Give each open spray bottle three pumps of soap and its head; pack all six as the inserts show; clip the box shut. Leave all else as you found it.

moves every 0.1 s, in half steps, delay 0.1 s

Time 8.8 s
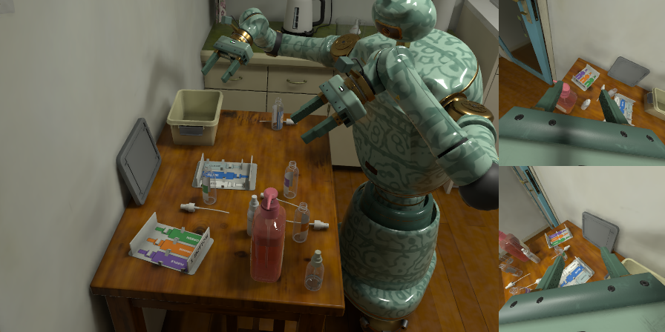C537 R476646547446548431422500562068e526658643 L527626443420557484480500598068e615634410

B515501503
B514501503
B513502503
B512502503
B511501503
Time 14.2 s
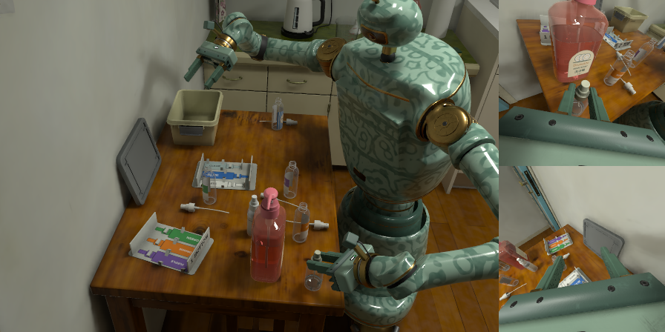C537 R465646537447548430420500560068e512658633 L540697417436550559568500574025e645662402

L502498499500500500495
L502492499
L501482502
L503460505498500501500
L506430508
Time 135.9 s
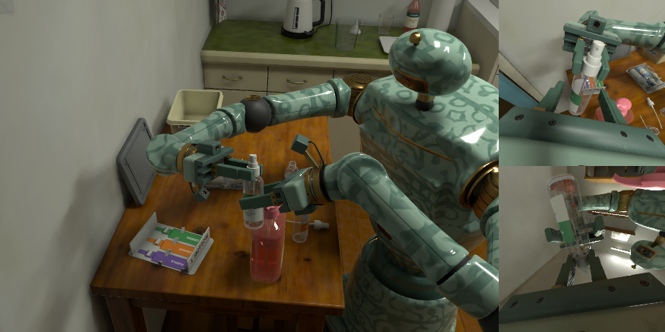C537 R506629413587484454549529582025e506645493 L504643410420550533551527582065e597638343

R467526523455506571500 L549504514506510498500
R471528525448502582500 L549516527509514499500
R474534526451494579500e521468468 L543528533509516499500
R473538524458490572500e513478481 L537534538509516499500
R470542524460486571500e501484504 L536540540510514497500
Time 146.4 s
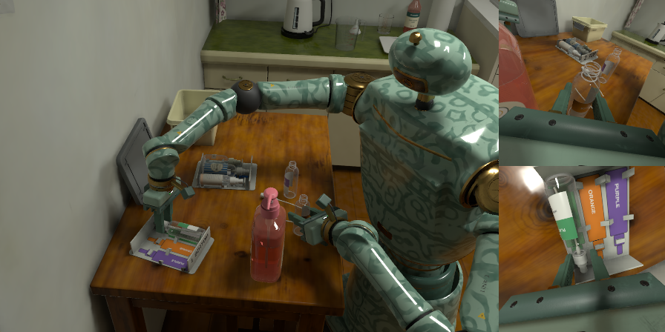C537 R448710457495599487466486407031e500644516 L535694457451536580585500552037e600684353

R524422493498520494500 L498372487489512498500e453388479
R537420486499532488500 L494372482488512497500e464386484
R549420479498544484500 L490374473486514498500
R560422474499550481500 L484378464486514498500
R566426472499554481500 L479384454486516498500
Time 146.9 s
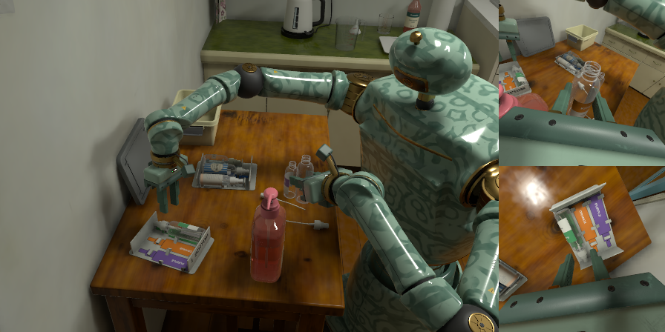C537 R455690454499599487445489417031e501633518 L533662453460545580590504543037e589658349

R569428470500554480500 L474392443485518496500
R574430469502556479500 L466408428483522497500
R577432467503556480500 L458426417480524497500
R579438466505556479500 L452460406479526495500
R579440466505556479500 L448494400479528495500
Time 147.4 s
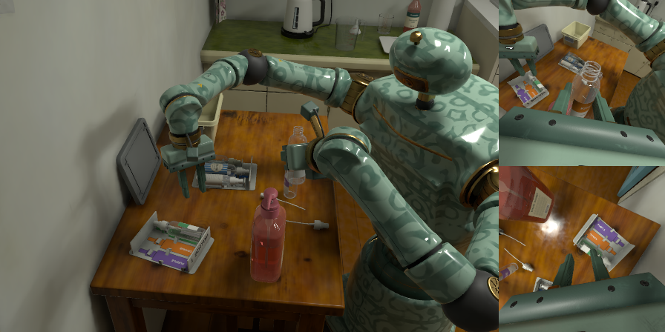C537 R476670446510598486409503459031e504622517 L523635433477559577597507524037e585635352

R582442466506556478500 L449536401479528495500
R583444465508558477500 L454570408479526495500
R586448463510560476500 L462600424482522496500
R586450463513562476500 L472618441484520494500
R588454464514566475500 L483632456484520494500
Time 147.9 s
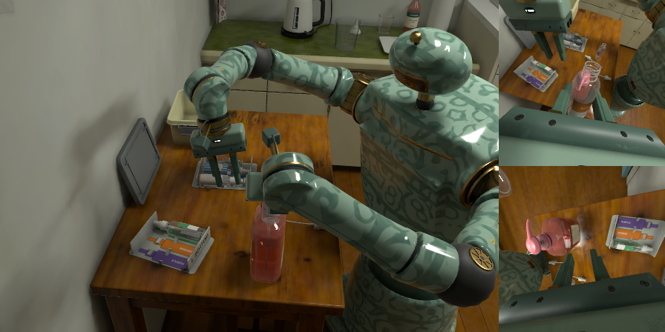C537 R495657438520597484402521505031e506618514 L513646412496571571600505501037e580632356

R584460467516568474500 L492632469485518496500
R572476470517560476500 L499614496489514498500
R557494476515548480500 L506588523493510497500
R537510486508530487500 L509552540494506499500
R518518494503516493500 L509522543497504500500
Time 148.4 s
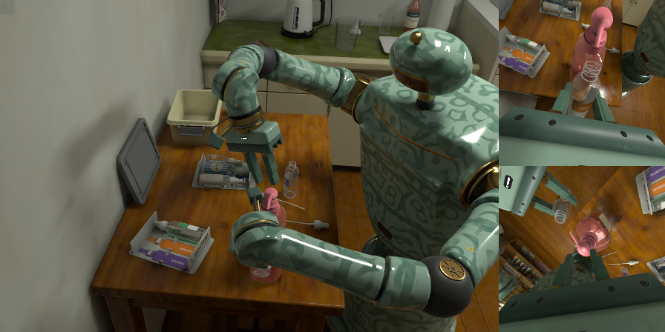C537 R514649429531594484426535557031e508616508 L511676407509577563599500486037e576642358

R507514500 L505502531
hold
hold
hold
hold
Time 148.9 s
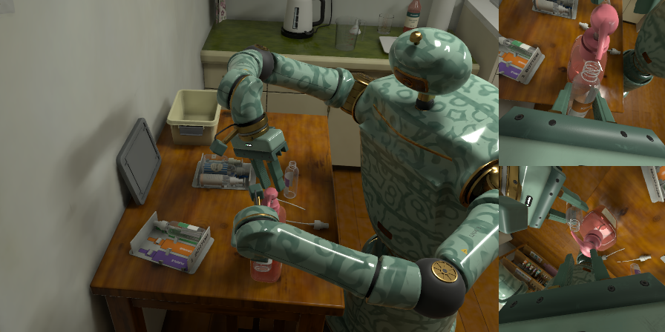C537 R517652429533593483431536563031e507618508 L512679414510578562599500484037e575644359

hold
hold
hold
hold
L504498502
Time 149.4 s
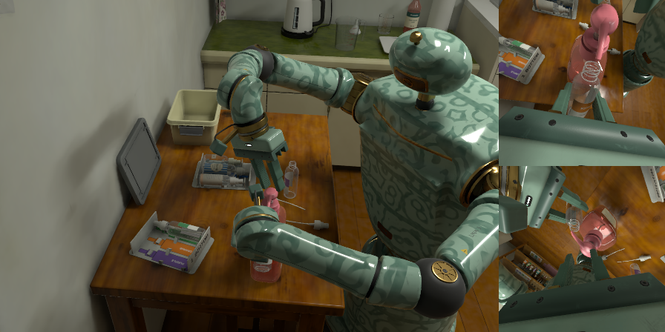C537 R517652429533593483431536563031e507618508 L512679413510578562599500484037e575644359

L507498503
hold
hold
hold
R502500499502500499469 L500502500
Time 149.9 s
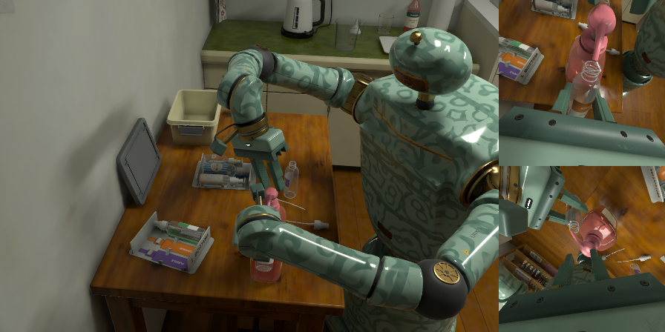C537 R517652429533593483431536563031e507618508 L513679414510578562599500484037e576644359

R502500496 L500506500
R502500496 L500506500
R502504499
R501522502
R501538502
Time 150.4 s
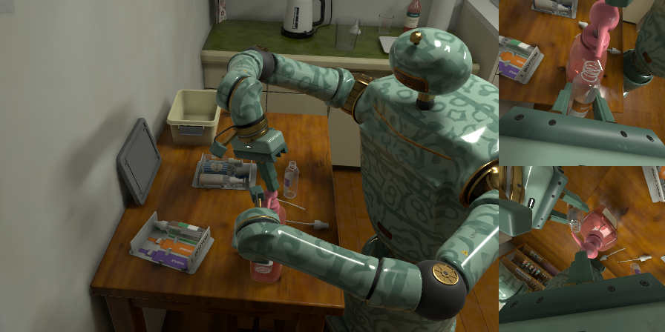C537 R517653428533593483431536563000e506619508 L512680414510578562599500484037e576645359

R501538502
R501536502
R500532500
R500528500
hold
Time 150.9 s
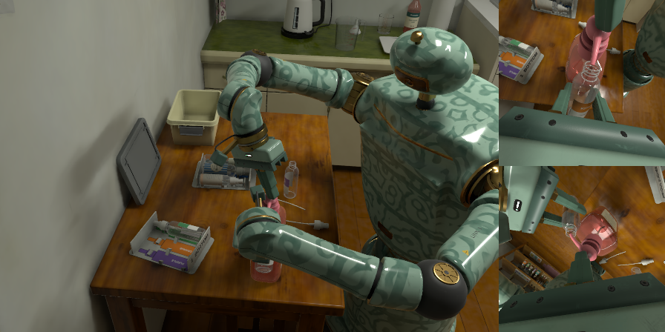C537 R517658428533593482431537562000e505622509 L513680414510578562599500484037e576645359

R500524500 L499500498
hold
hold
hold
hold
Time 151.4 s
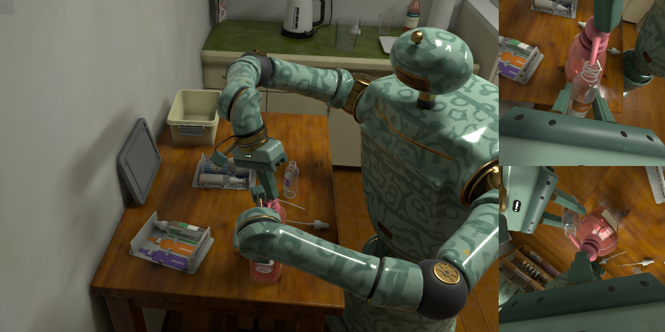C537 R517658428533593482431537562000e505622509 L513680414510578562599500484037e576645359

L496500498
hold
hold
hold
hold
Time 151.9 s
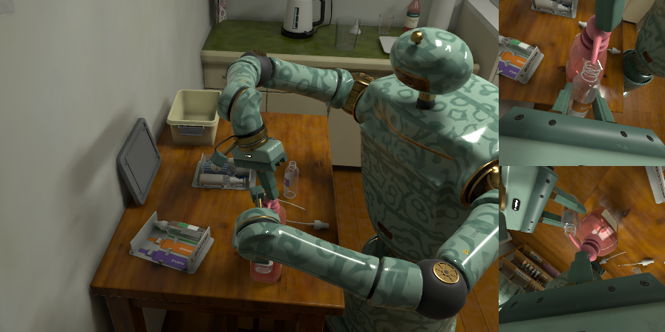C537 R517658428533593482431537562000e505622509 L512680413510578562599500484037e575645359

R500500500
R500478500
R500468500
R500474500
R503504500500502500500
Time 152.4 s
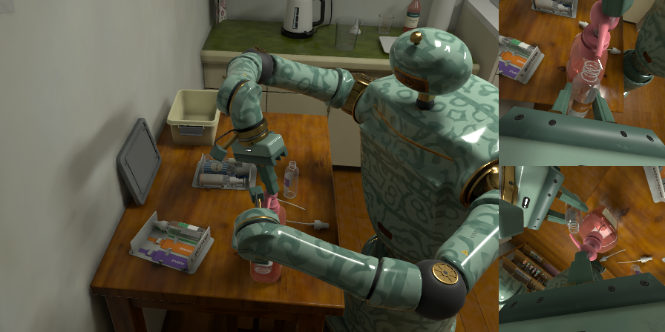C537 R517654428533593483431536563000e506619508 L512680413510578562599500484037e575645359

R503534500
R501542502
R501540502
R500534500
R500530500
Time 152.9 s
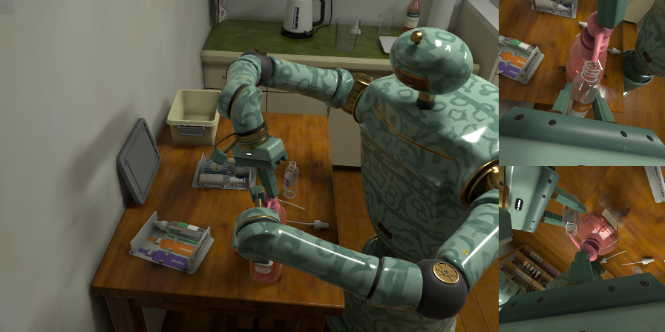C537 R517657428533593482432537563000e505622509 L512680413510578562599500484037e576645359

R500526500
R500522500
R500502500
R500478500
R500468500
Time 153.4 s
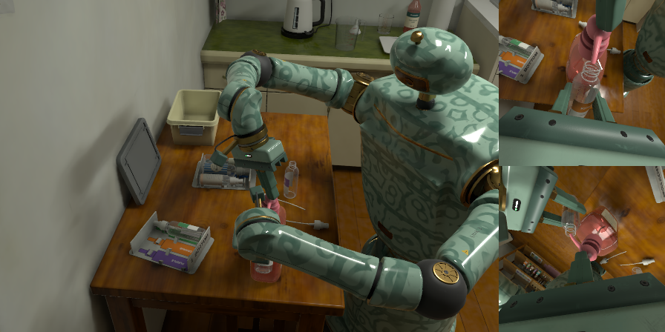C537 R517657428533593482432537563000e505622509 L512680413510578562599500484037e575645359

R500474500
R501504502
R503532500
R501542502
R501540502
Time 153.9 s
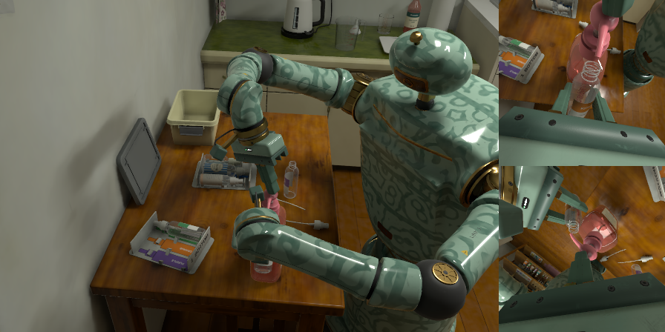C537 R517655428533593483432536563000e506620508 L512680413510578562599500484037e575645359

R500534500
R500530500
R500526500
R500522500
R500502500
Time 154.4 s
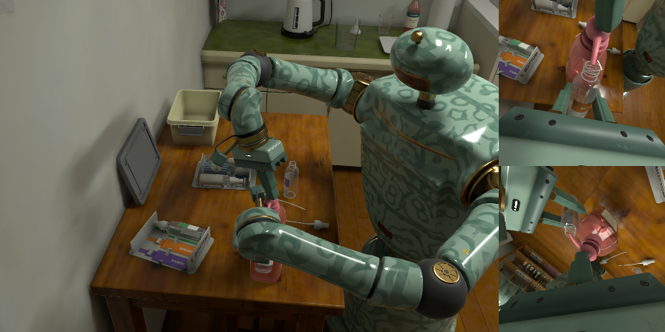C537 R517658428533593482432537563000e505622509 L512680413510578562599500484037e576645359

R500478500
R500468500
R500470500
R500480500
R503488500 L501498502
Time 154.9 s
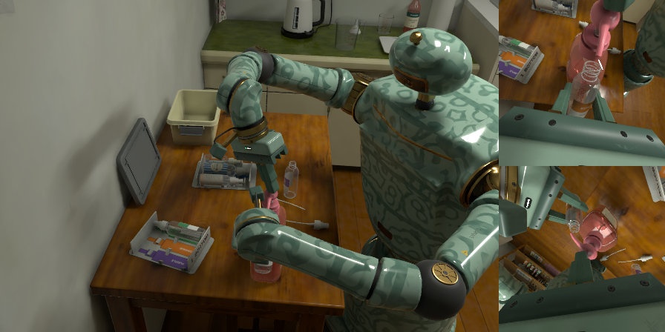C537 R517652428533593483432536563000e507618508 L512680413510578562599500484037e575645359

hold
hold
hold
hold
L503500500
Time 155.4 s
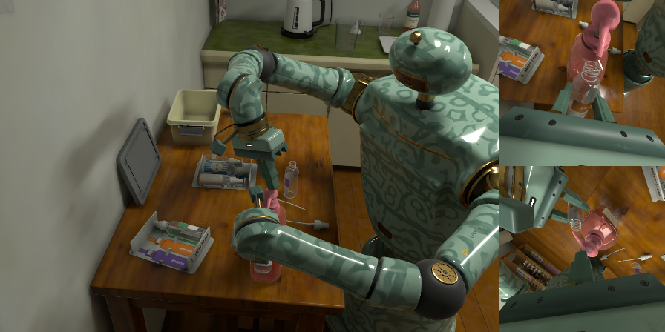C537 R517651428533593483432536563000e507618508 L512680413510578562599500484037e575645359

L504500502
hold
hold
hold
hold
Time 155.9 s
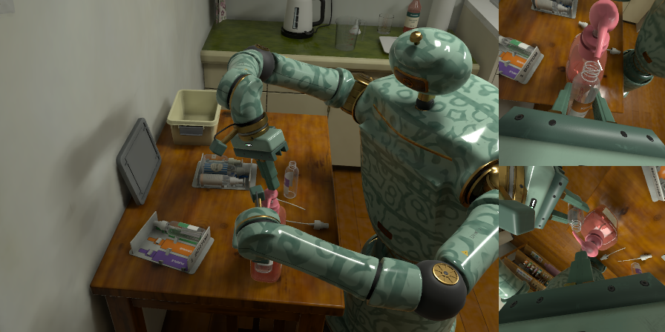C537 R517651428533593483432536563000e507618507 L512680414510578562599500484037e576645359

R501490502498496501540 L502500496
R505480504497488502540 L500500490
R514472512493468507527 L498500484
R525474524487448512500 L498498480500498500500
R538488539480426517500 L494492477501492502500
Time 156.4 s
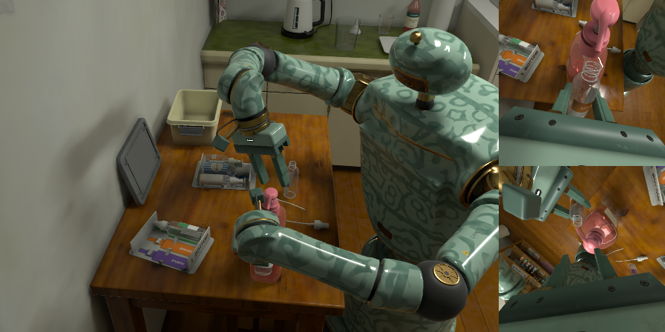C537 R518647430532593485421536550046e508615509 L512680411510578562599500484037e576645358

R550510553477410519500 L492482479501486504500
R559532561477404519500 L489470488501478509500
R565550567478404518500 L489458498503470510500
R565566567479408515500 L487444507507462513500
R563578563482414513500 L485434510509456516500
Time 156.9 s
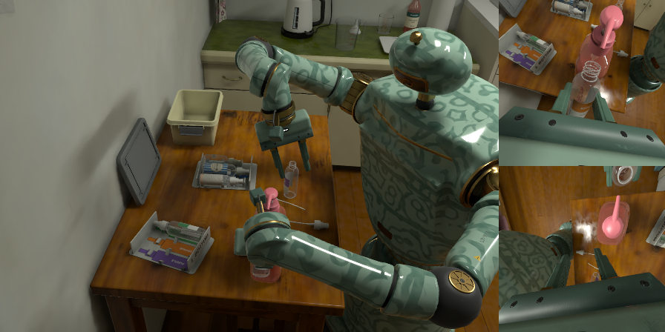C537 R530653443527596489405525479046e506617518 L510675408496577564600505500037e580644354

R559590559485420510500 L485428513510454517500
R553596553487424509500 L487426512513452518500
R544602547487428509500 L488424511514454517500
R538606539489432508500 L489426508516458516500
R531606532490438507500 L489436508515464514500
